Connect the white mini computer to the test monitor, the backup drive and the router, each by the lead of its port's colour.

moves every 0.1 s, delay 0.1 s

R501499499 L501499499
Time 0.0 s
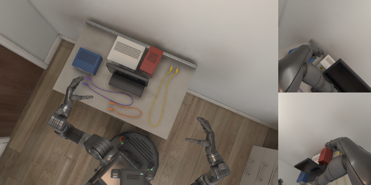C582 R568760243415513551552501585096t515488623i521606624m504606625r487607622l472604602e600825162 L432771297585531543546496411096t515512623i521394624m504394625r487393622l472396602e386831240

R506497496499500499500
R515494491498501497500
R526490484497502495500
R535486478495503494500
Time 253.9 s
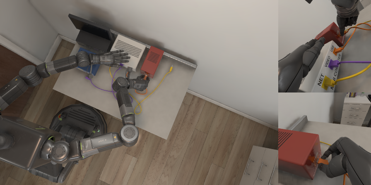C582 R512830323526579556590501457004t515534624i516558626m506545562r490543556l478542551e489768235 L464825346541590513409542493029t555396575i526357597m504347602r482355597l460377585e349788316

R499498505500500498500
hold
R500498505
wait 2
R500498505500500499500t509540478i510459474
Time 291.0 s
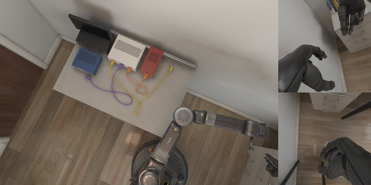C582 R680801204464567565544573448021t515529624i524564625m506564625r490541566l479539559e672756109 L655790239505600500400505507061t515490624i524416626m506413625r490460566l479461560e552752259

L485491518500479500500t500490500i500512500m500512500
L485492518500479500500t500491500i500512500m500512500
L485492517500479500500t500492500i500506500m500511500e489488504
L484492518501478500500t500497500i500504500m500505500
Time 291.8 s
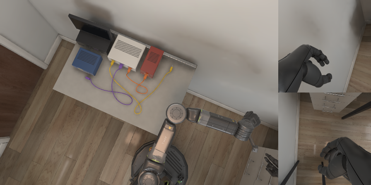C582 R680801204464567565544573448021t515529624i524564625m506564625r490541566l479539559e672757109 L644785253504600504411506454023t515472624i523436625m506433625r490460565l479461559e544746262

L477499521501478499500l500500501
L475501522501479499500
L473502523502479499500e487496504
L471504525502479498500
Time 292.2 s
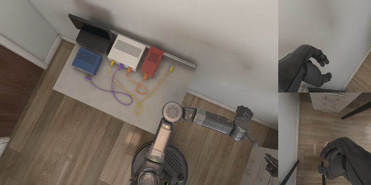C582 R680801204464567565544573448021t515529624i524564625m506564625r490541566l479539559e672757109 L634785262505600507431508428024t515473625i523434625m506433625r490460566l478461560e538745264

L470505525503479498500
L467509526503479498500
L466509527503480498500
L464511529503479497500
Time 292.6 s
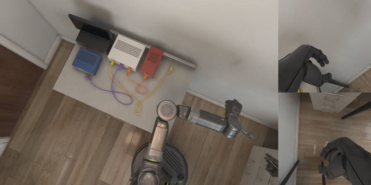C582 R680801204464567565544573448021t515529624i524564625m506564625r490541566l479539559e672756109 L622788273505599512454513412024t515473625i523434625m506433625r490460566l478461560e530746266

L461514529504479497500e477506505
L460516530504479497500e478506504
L459515530505480497500e476508504
L460516529504480497500e478511503
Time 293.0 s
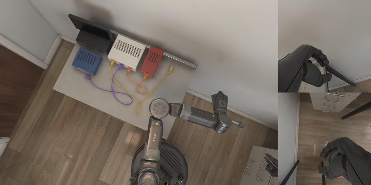C582 R680801204464567565544573448021t515529624i524564625m506564625r490541566l479539559e672756109 L608793285505598518481519404024t515473625i523434625m506433625r490460566l478461560e521749268

L461517529504479497500e482511502
L464515528504479497500e485508501
L465518527503479498500
L465517527503479498500
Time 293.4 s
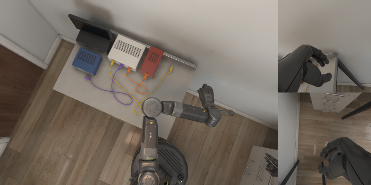C582 R680801204464567565544573448021t515529624i524564625m506565625r490541566l479539559e672756109 L593800297504597525509524403024t515473625i523434625m506433625r490460566l478461560e514753269

L467517525503479498500
L468516525502479498500
L470516524502479498500e497507500
L472516523502479498500
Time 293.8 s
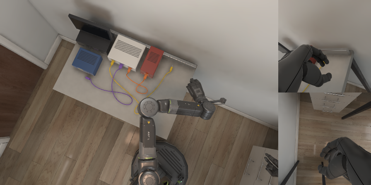C582 R680801204464567565544573448021t515529624i524564625m506565625r490541566l479539559e672756109 L580807307499596528537526411024t515473625i523434625m506433625r490460566l478461560e511757269

L473517522501479498500
L475516521501479498500
L475516521501479498500
L476516520501479498500
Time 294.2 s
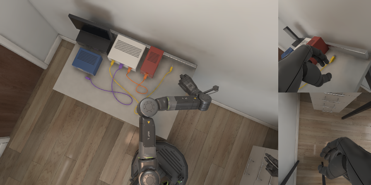C582 R680801204464567565544573448021t515529624i524564625m506565625r490541566l479539559e672756109 L569814316493596528561526425024t515473625i523434625m506433625r490460566l478461560e512761269

L477517520500479498500
L478516520500479498500e512507499
L477516520500479498500
L479514518500481498500
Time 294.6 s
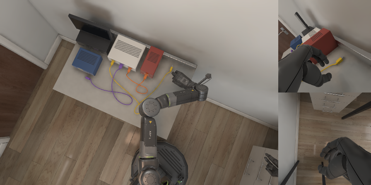C582 R680801204464567565544573448021t515529624i524564625m506565625r490541566l479539559e672756109 L561820323489596526578524443024t515473625i523434625m506433625r490460566l478461560e515764269

L483511514500485498500
L489507509500490499500
L494502504
L498500500501498500500
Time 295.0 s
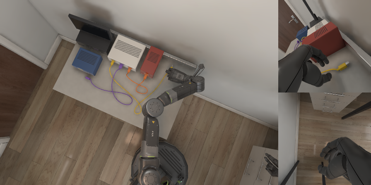C582 R680801204464567565544573448021t515529624i524564625m506565625r490541566l479539559e672756109 L554826330486596523590522462024t515473625i523434625m506433625r490460566l478461560e519767268

hold
hold
hold
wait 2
L502499499
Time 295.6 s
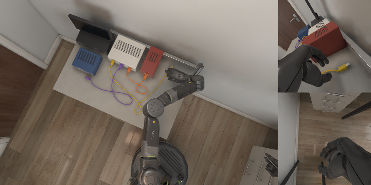C582 R680801204464567565544573448021t515529624i524564625m506565625r490541566l479539559e672756109 L554826330485596523590523463024t515473625i523434625m506433625r490460566l478461560e519767268

hold
hold
hold
L499504505502500499500
L498510512503499498500
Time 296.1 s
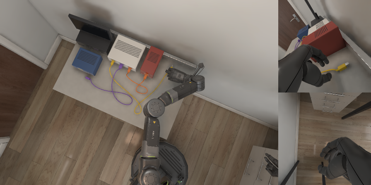C582 R680801204464567565544573448021t515529624i524564625m506565625r490541566l479539559e672756109 L555826330485596523590523463024t515473625i523434625m506433625r490460566l478461560e520768268

L498515518505498498500
L499517519505498498500
L500516515504499498500
L500514509
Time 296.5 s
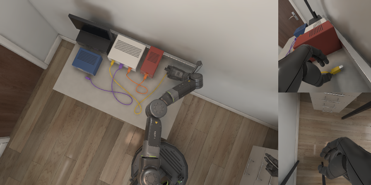C582 R680801204464567565544573448021t515529624i524564625m506565625r490541566l479539559e672756109 L554832337487595528592522466024t515473625i523434625m506433625r490460566l478461560e525772266

L500511504
L501510501501500500500
L500505500
hold
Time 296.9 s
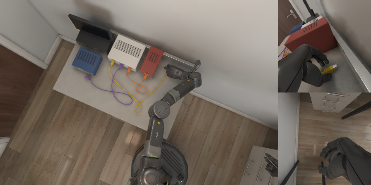C582 R680801204464567565544573448021t515529624i524564625m506564625r490541566l479539559e672756109 L555837339488595530592522467024t515473625i523434625m506433625r490460566l478461560e528774265

hold
Lt500501500
hold
Lt500495500i500504500m500505500
hold
Li500505500m500505500
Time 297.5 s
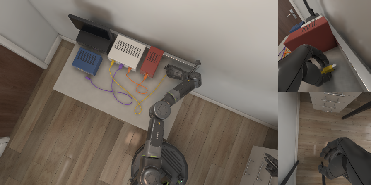C582 R680801204464567565544573448021t515529624i524564625m506565625r490541566l479539559e672756109 L555837339488595530592522467017t515469624i523437625m506437625r490460566l478461560e528774265

Lt500496500i500505500m500505500
L500499499t500496500i500505500m500505500
Lt500496500i500505500m500505500
Lt501489496i499505498m500505497r500500499
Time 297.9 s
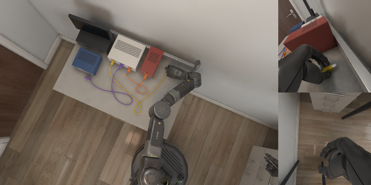C582 R680801204464567565544573448021t515529624i524564625m506565625r490541566l479539559e672756109 L555837339488595530592522467010t515466625i524441626m506441626r490460566l478461560e528774265

Lt504468484i497516493m499515491r500500497l501500498
Lt508451467i495525486m498524484
Lt509449462i495528484m498526483r500500497l501499497
Lt509449463i494529484m497527483r500500497
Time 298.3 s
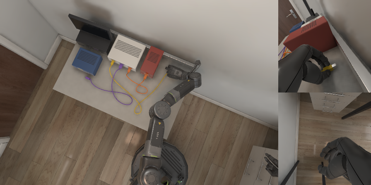C582 R680801204464567565544573448021t515529624i524564625m506565625r490541566l479539559e672756109 L555838339488595530592522467006t516463623i524442625m506442625r490460563l479461557e528774265

Lt509450463m498527483r500500497l501500498
Lr500500497l500500498
Ll500500498
Lr500499497l500500498
hold
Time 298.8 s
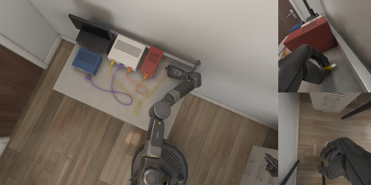C582 R680801204464567565544573448021t515529624i524564625m506565625r490541566l479539559e672756109 L555837339488595530592522467006t516463623i524442625m506442625r490459558l479460553e528774265

Lr500499498l500499498
hold
hold
Lr500499499l500499499
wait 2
R497499500500496498500 L498488495r499499499
R493499502500492496500 L497478490
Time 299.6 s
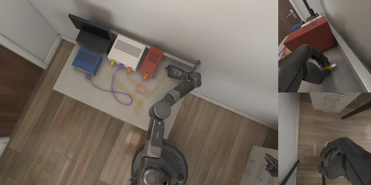C582 R680801204463568564545573449021t515529624i524564625m506565625r490541566l479539559e672756109 L555837339488595530592522467006t516463623i524442625m506442625r490458556l478458551e527774266

R489499504501487493500 L498471481497501495500e472480508
R486500506501484491500 L501472471494502491500
R485500506501482490500 L505478464491504487500
R484500506500482490500 L509486462490504485500
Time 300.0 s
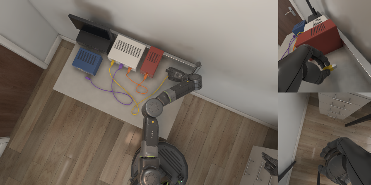C582 R675801207459571557562568460021t515529624i524564625m506565625r490541566l479539559e671756111 L555827329498597524592511463006t516463623i524442625m506442625r490457556l478458551e514767268

R485500507500482490500 L511491461489504483500
R484500507500482490500 L512493461489504483500
R484500507501481490500 L512494461489505483500
R484499506501481490500 L512494460489505482500e474497497
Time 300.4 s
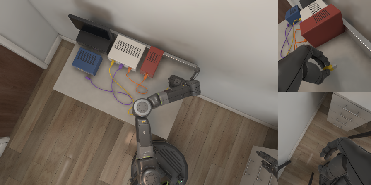C582 R668802209456577546579558478021t515529624i524564625m506565625r490541566l479539559e671755113 L561824314521597510590485458006t516463623i524442625m506442625r490457556l478458551e502766268

R485500506501481490500 L512494460488504483500e475496496
R484500506500482490500 L512493461488504483500e475497495
R484500506500482490500 L512494462489504483500e478498495
R484500507501482490500 L512494461489505483500
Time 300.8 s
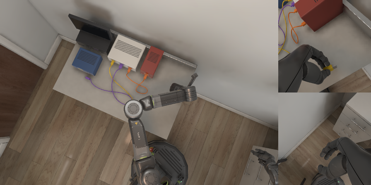C582 R662802212457583535589546500021t515529624i524564625m506564625r490541566l479539559e671755116 L566822298543590495581459458006t516463623i524442625m506442625r490457556l478458551e492765266

R484500507501481491500 L512494461489505483500
R484500506501481491500 L512494461489505483500
R484500506501482490500 L512495462489504483500
R484500506501482490500 L512495461489504483500
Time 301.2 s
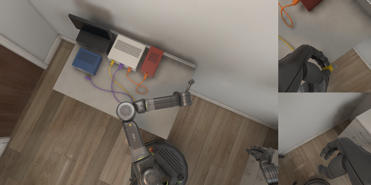C582 R656803214460588525591534524021t515529624i524564625m506565625r490541566l479539559e671754118 L572820283561576479566436461006t516463623i524442625m506442625r490457556l478458551e484765263

R484500506500482490500 L512495462489504483500
R483499506500481490500 L512495461489505483500
R483500506501481490500 L513496461489505483500
R483500506501482490500 L513496461489505483500
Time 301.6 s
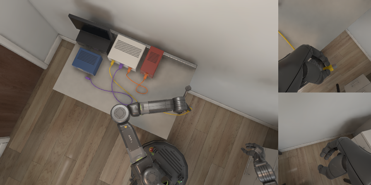C582 R650803217467593516586522546021t515529624i524564625m506565625r490541566l479539559e670754122 L577818268575557465548418468006t516463623i524442625m506442625r490457556l478458551e477765260

R483501505501482490500 L513495461489504483500
R484500505501482490500 L513495461490504484500
R484500505501481491500 L513496461490504484500
R483500506500481491500 L512496464490504485500
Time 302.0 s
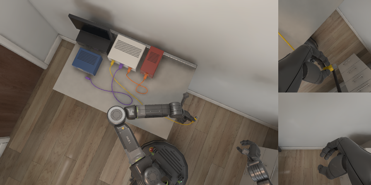C582 R644804219477597510574511566021t515529624i524564625m506565625r490541566l479539559e669753125 L583815252583533455526406478006t516463623i524442625m506442625r490457556l478458551e473765258

R483500505500481490500e497494510 L510497470492504487500
R483500506501482490500e497495510 L507498478494503491500
R483500506501482490500e497496510 L504498487497502495500
R484501505501482491500e497497509
